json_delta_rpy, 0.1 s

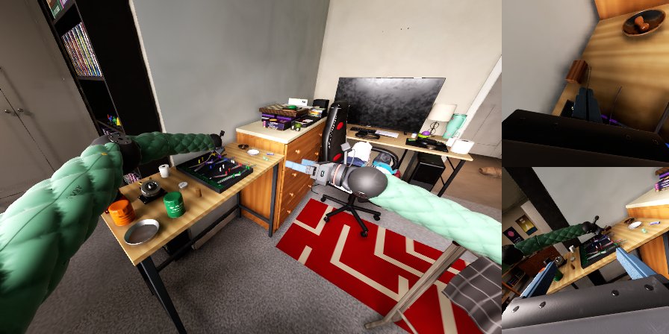R 652 -240 1063, 76 64 -7, 60 -74 -29, 110. L 1219 88 896, 83 2 -56, -39 -70 -59, 1. Camera 153 -15 1337, 87 -10 -48, -12 -99 0

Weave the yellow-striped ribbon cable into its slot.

{"right": {"position": {"x": 0.0, "y": -0.1, "z": 0.0}}, "left": {"position": {"x": 5.2, "y": 9.7, "z": 8.9}, "rotation": {"roll": -1.0, "pitch": -0.3, "yaw": 2.5}, "grip": 0.05}}
